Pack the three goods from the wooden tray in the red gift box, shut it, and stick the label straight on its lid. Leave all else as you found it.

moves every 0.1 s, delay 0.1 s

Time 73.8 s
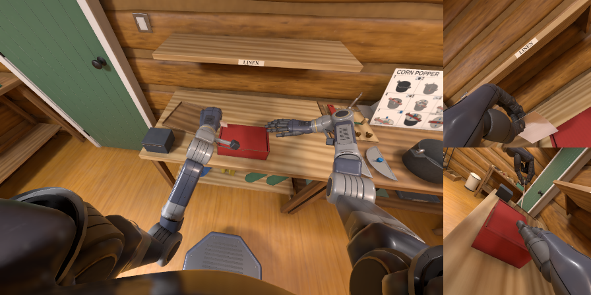C553 R575640366470595509410468530028t556604575i526640601m504653602r482645597l460623585e588601286 L499609367510574567489568427000t515460624i524449625m507447624r490458557l478459552e456633258 E508553

L552501503502500499500
L545501503
L532500502501500500500
L520500501
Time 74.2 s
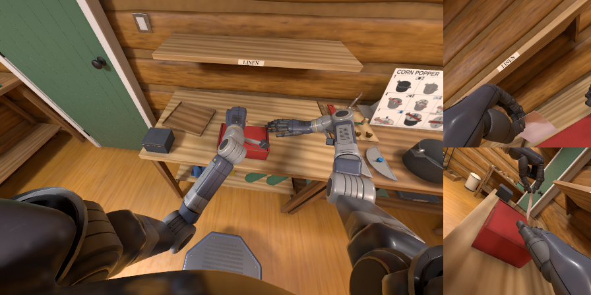C553 R575640365469595509410468530028t556604575i526640601m504653602r482645597l460623585e588601286 L522610369510573568490569428000t515460624i524449625m507447624r490458557l478459552e466630266 E508553

L508500500
hold
L498499499
hold
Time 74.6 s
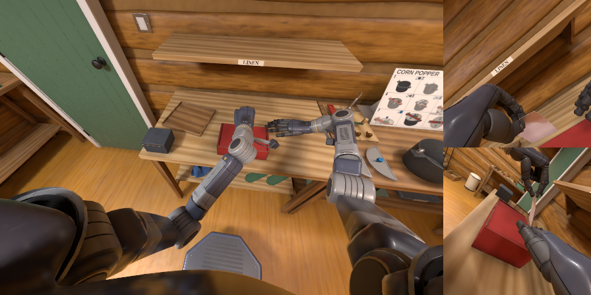C553 R575640365469595509410468530028t556604575i526640601m504653602r482645597l460623585e588601286 L528610370510572568489569429000t515460624i524449625m507447624r490458557l478459552e469628268 E508553

hold
hold
L498500499
L497500499
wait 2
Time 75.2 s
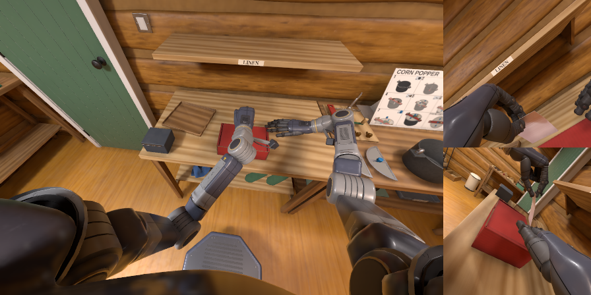C553 R575640365469595509410468530028t556604575i526640601m504653602r482645597l460623585e588601286 L527610370510572568489569429000t515460624i524449625m507447624r490458557l478459552e469628267 E508553

hold
L499501501500499499500
L500503503500498499500
L501506505500497498500
L501508505500496498500
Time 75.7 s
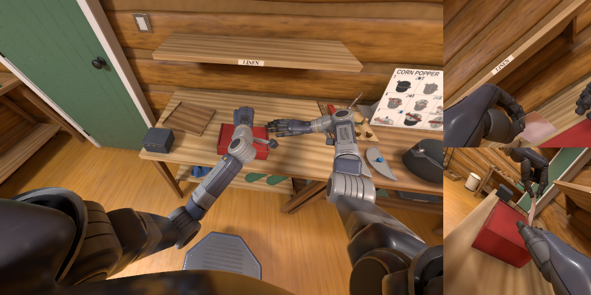C553 R575640365469595509410468530028t556604575i526640601m504653602r482645597l460623585e588601286 L527611371509572569491569428000t515460624i524449625m507447624r490458557l478459552e469628268 E508553

L501510503501497498500t500495499i500502500
L500510498501497498500
L498512491
L497512486
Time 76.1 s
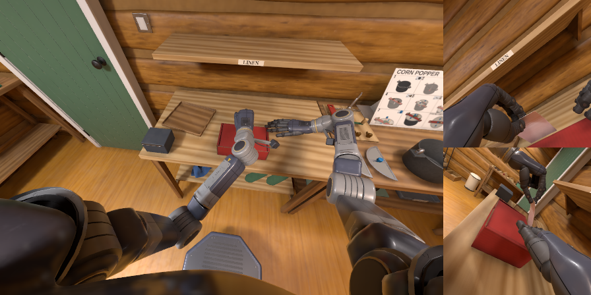C553 R575640365469595509410468530028t556604575i526640601m504653602r482645597l460623585e588601286 L528615372508572569497570428000t515460624i524448626m507447624r490458557l478459552e470628267 E508553

L496514483
R498499499 L496516482
R493501501500499500500 L497519484
R485504504501498500500 L498520486
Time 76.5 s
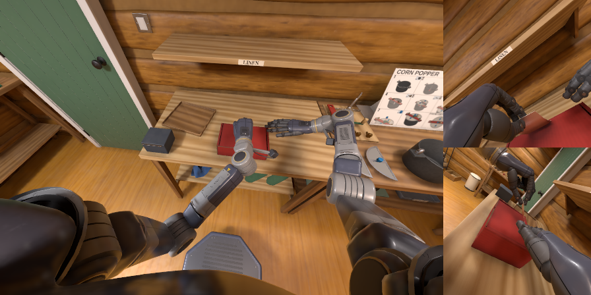C553 R575640365469595509410468530028t556604575i526640601m504653602r482645597l460623585e588601286 L527622366508571570497570429000t515460624i524448626m507447624r490458557l478459552e465631262 E508553

R474507506501498500500 L498519489
R464511507501498501500 L497517492
R459512507500498500500 L498513495
R458514505500499500500 L499509497
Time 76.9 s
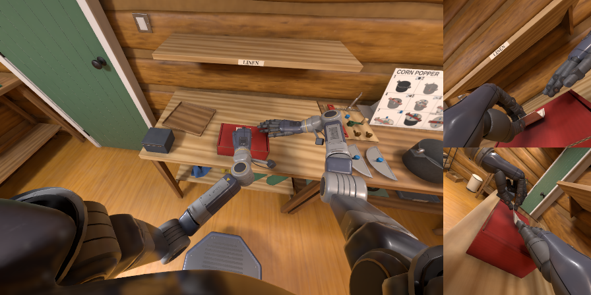C553 R565643368468594509409467527028t556604575i526640601m504653602r482645597l460623585e583602288 L526630361508571570497570429000t515460624i524448626m507447624r490458557l478459552e461632258 E508553

R464515503 L499505498
R474516501
R486515500 Lt500494498i499503499
R495515499 Lt500495499
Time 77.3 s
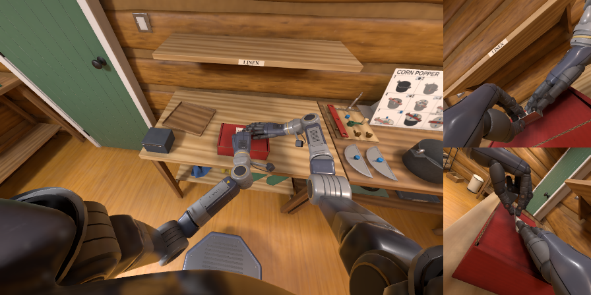C553 R550650370469595509409467526028t556604575i526640601m504653602r482645597l460623585e577606288 L526633360508571570497570429000t515460624i524448626m507447624r490458557l478459552e460632258 E508553

R499513498i501502497 L499499500t500498500i500501500m500501500
R499512498 L499499501499500500500t500501500i500499500m500499500
L498499502496500500500t500502500i500497500m500497500
Rm500497504r500498502 L498499502493500500500t501503499i500496500m500496500
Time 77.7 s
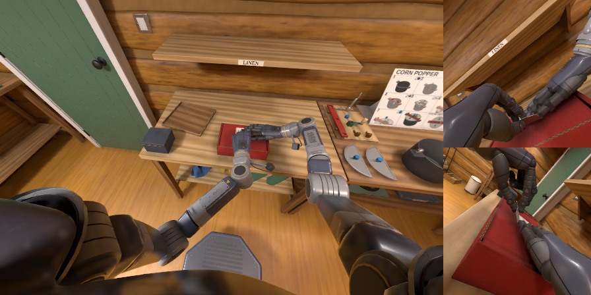C553 R549653371466593510410464526030t554606573i527645596m505656599r482646596l460623585e576605289 L526633361508572569497569428000t514461625i524449626m507447624r490458557l478459552e460632259 E508553

Rt503497502i500496503r500498503 L498500500489500501500t500504499i500494500m500495500
Ri500499500m499496505 L499500498485500501500t500509500i500489500m500492501r500501504l500501503
Rt504497502i500496503m499497504 L499500493485501501500t499509500i500491500
Rt501499502i500498500 L498498488489501501500t499509500
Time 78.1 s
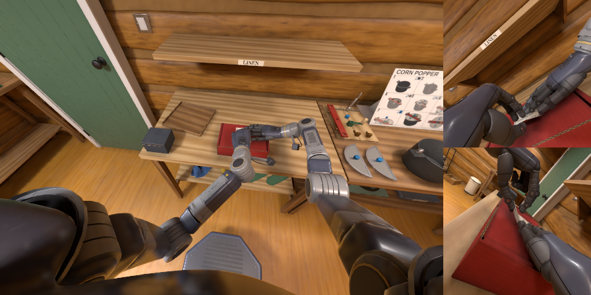C553 R548654371465593510411463526031t554604574i527645595m505656599r483647595l460623585e575605289 L526634361507582557496557418009t515466624i524442625m507441624r490458558l478459553e463631261 E508553

Rt502499501i499496502r499496504 L498497483492501501500m500498500r500500502l500500502
R499506498t499501499i498498500r498496505 L498496481495501500500t499508500r500500502
Ri498497501m498495505r498495506 L499497485497500500500l501500502
Ri498499501m497495506r497495506 L498499491498500500500t500499501r500500502
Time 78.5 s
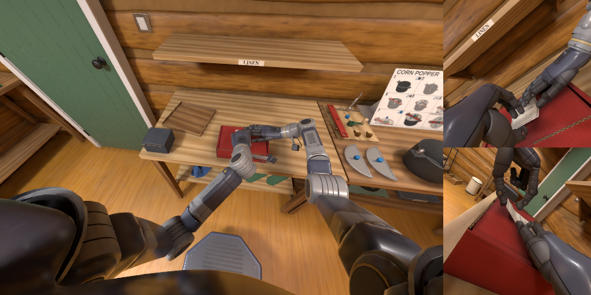C553 R548654371465593511410464525033t557603575i528645593m506657598r484647595l460623585e575606289 L525634355507589546495546411022t515473624i524436626m507437625r490459562l478460556e464631261 E508553

Rm498494506r498496505 L499501497t500495501r500500502l501500502
Ri499499503m498492508 L499501500499500500500r500500502
Rm498491509r497495505 Lr500500502
Ri499497504m498490510r497495506 Ll500501501
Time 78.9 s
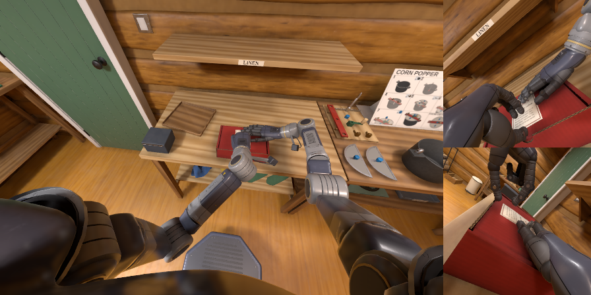C553 R548654371465593511410464525032t556604574i527645593m505657597r483648594l460623585e575606289 L525634353507590544495544410020t515472625i524436626m507436625r490459564l479460558e464631261 E508553

Rm498489511r497495506 Lr500501501
R501506499i499497504m498489512r498493507
Rm498488512r498495506 Ll501500501
Ri499497504m498488512r498495505 L500501501
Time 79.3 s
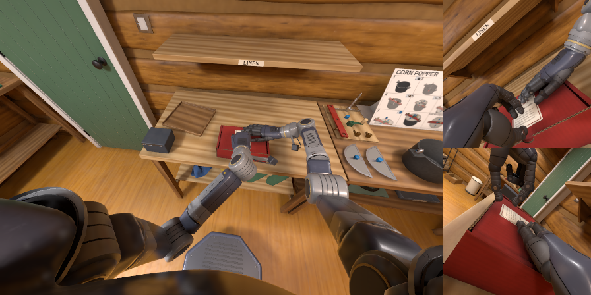C553 R548654371465593511410463524031t556604574i527644595m505655599r482646596l460623585e576606289 L525634353507590544495544410019t515471625i524436626m507436625r490460566l478461559e464631261 E508553

Ri499497504m498489512r498494506
Ri500499502m498488512r498493507 L500500500
Ri500498503m498490510r498493506
Ri500497504m498490510
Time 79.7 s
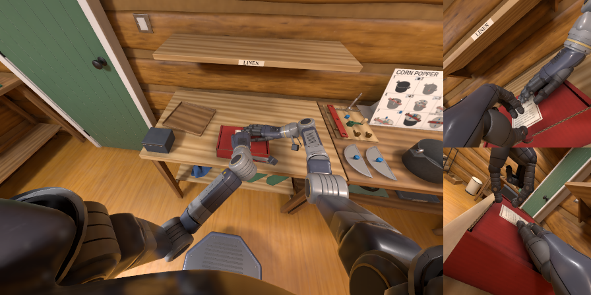C553 R548654371465593511410463524031t556604574i526644595m504654600r482645597l460623585e576606289 L525634353507590544495544410019t515471625i524436626m507436625r490460566l479461560e464631261 E508553

Rm498490511 L497499499
Rr499493507 L491498497502501501500
L481497496504502502500
Ri500496504 L471496496505504502500
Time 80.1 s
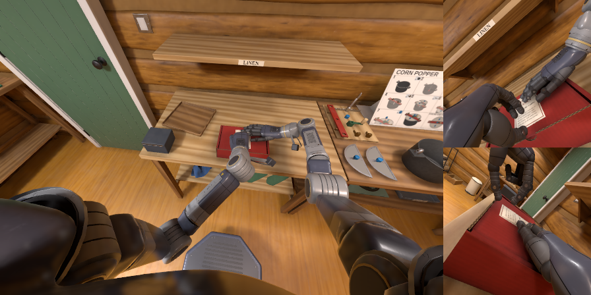C553 R548653371465593511410463524031t556604574i527644596m505654601r482645597l460623585e575606289 L522633352506589545493546411019t515471625i524436626m507436625r490460566l479461560e462632260 E508553

Rm498489511 L466497502506504501500
R502508498 L466498512506502501500
R502507496m498489511r500493507 L473501518506501500500
R501505493r500493507 L481506517
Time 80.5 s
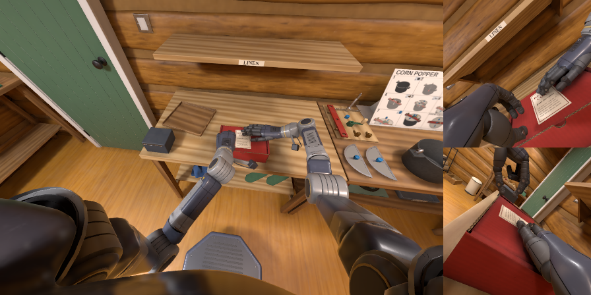C553 R548653371465593511410463524030t556604574i526643597m504654602r481644598l460623585e576606290 L508632355507585553489553416019t515471625i524436626m507436625r490460566l479461560e454633253 E508553

R500502487i500497504 L489510512502500500500
R498501481r502493507 L496510506
R497501477498499496500i501499502r503495506e503516481 L500507501
R497502475i501499501 L500505499
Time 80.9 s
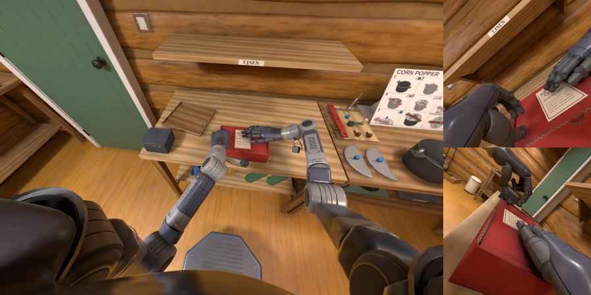C553 R547652366466593511410464526027t556604574i526641600m500651605r480641601l460623585e576611283 L504635359507583555489556418018t515469624i524436626m507436625r490460566l479461560e452633250 E508553

R497504474i501500499m503494506r503497504 L500504500500500500500
R496505474498499498500i500502497r502499502 Lt501503500
R496505476m504495505r502499501 Lt501504500
R497504479m505496505r502501499
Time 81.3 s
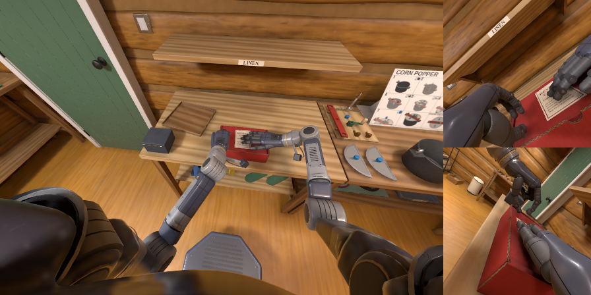C553 R546652356467594511410465526027t556604574i527642598m501650605r482642602l460623585e576619274 L504636360508583555489556418016t514467624i524436626m507436625r490460566l479461560e452633251 E508553

R498504484i500501499m505496504r501502498 Lt501505501
R499503490m505495505r501499501
R500503494m504498502r500501499 Lt501506502
Rm504496504
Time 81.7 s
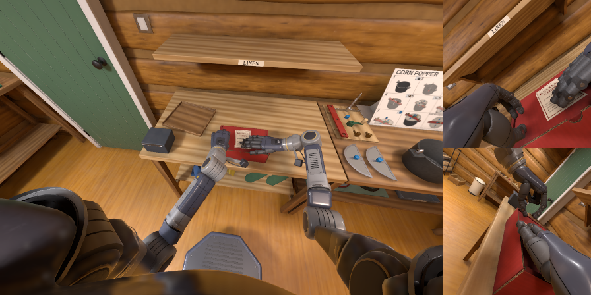C553 R545652351467594510410465526029t556604574i527643597m504651604r483643600l460623585e574622269 L504636360508583555489556418017t515468623i524436626m507436625r490460566l479461560e452633251 E508553

Rr499500499 Lt501507502
Rm503496504r499502498
Rr499501499
R499499499m502496504 L499501499t501507502
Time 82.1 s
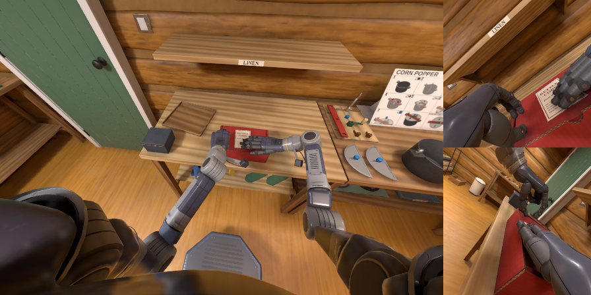C553 R545653351467594510410466526029t556604574i527643597m505653603r483645597l460623585e574622268 L504636360508583556489556418017t515468624i524436626m507436625r490460566l479461560e452633251 E508553

R500494499499499498500m502496504 L499497499t501508502
R502487497r500501498 L497490499
R505480495499501498500m501498501 L494480499
R513476490498504500500m498503497 L487474499499500500500t500507499i500493500m500492500
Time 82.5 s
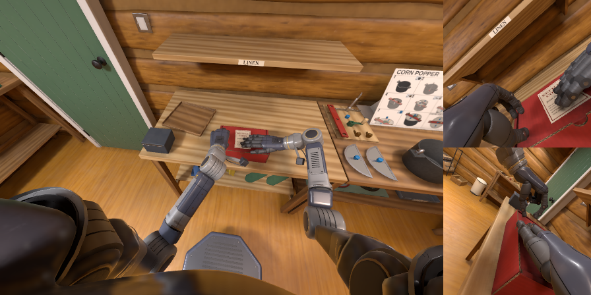C553 R546649350468594509409467526028t556604574i527643597m507649606r482645598l460623585e575622268 L503633359507583555489556418024t516475626i524436626m507436625r490460566l479461560e452633250 E508553

R525477483498508502500m497504496r500501498 L478475499498500500500t499512499i500484500m500484501
R535479478498511504500r500501498 L471477499498500500500t499518499i500477500m500477501
R541481474497513505500m499501498r500502497 L467477499497500501500t499523499i500474500m500474500
R543482472497514505500m500501499r500502497 L465479500496500501500t500525498i499477499m500474499
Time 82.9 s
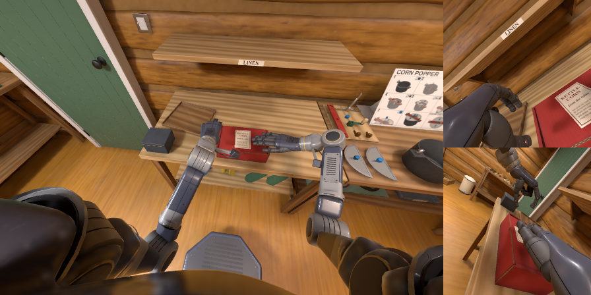C553 R558639342466593510415465539029t556604574i527643597m504653603r483643601l460623585e576624263 L493622359507585553488553416058t515490625i524417626m507417626r490460566l479461560e453633252 E508553

R542483473497513505500 L466480500497500500500t500519498i499484499m500481499
R535486477497511504500 L471483500498500500500
R525490484498508503500 L480488500498500500500i500495499
R514494491499504502500 L488493499
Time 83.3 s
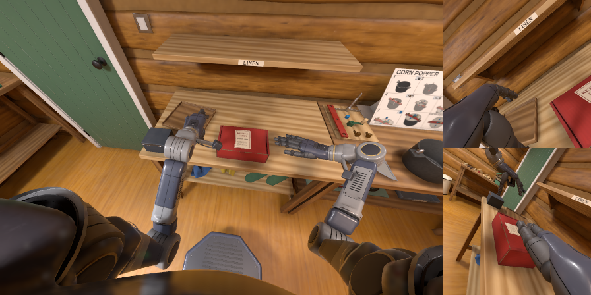C553 R575633332462591514426461555030t556604574i527643597m504654602r483642601l460623585e577626256 L480614360507587549488549414096t515512623i523396625m507394625r490460566l479461560e454633255 E508553

R505497496 L495497499
hold
R499500499
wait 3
L499500498
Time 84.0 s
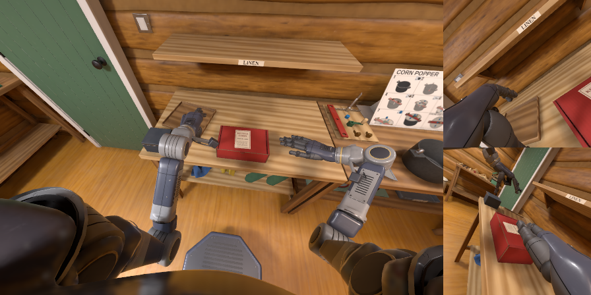C553 R577632331461591514428460557030t556604574i527643597m504654602r483642601l460623585e578626255 L478613360507587548488549414096t515512623i523394624m507394625r490460566l479461560e455633256 E508553

R499499499500501500500
L499499499
hold
hold
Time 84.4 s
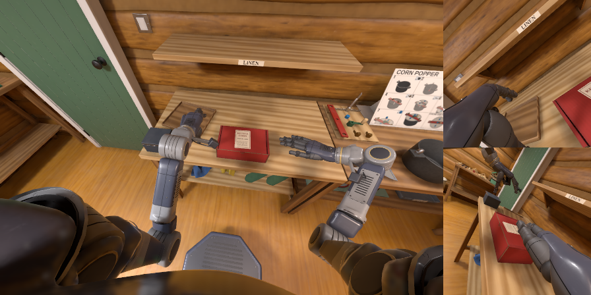C553 R577632331461591514428460558030t556604574i527643597m504654602r483642601l460623585e578626255 L478613359507587548488549413096t515512623i523394624m507394625r490460566l479461560e455633256 E508553

hold
hold
hold
hold
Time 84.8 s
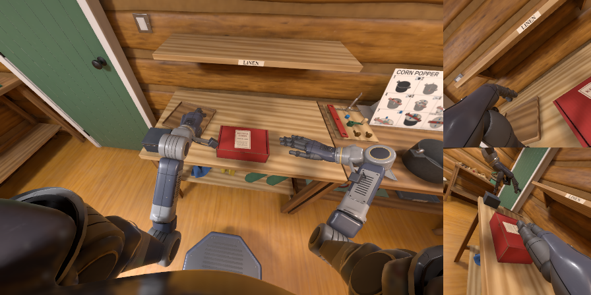C553 R577632331461591514428460558030t556604574i527643597m504654602r483642601l460623585e578626255 L478613359507587548488549413096t515512623i523394624m507394625r490460566l479461560e455633256 E508553

hold
hold
hold
hold
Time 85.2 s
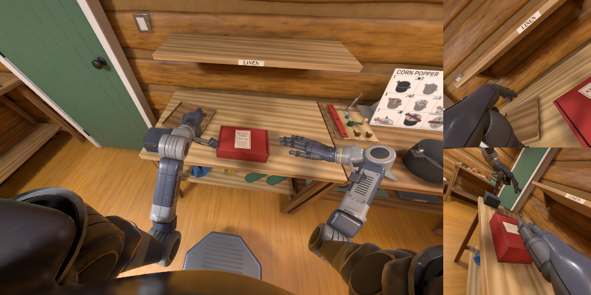C553 R577632331461591514428460558030t556604574i527643597m504654602r483642601l460623585e578626255 L478613359507587548488549413096t515512623i523394624m507394625r490460566l479461560e455633256 E508553

done
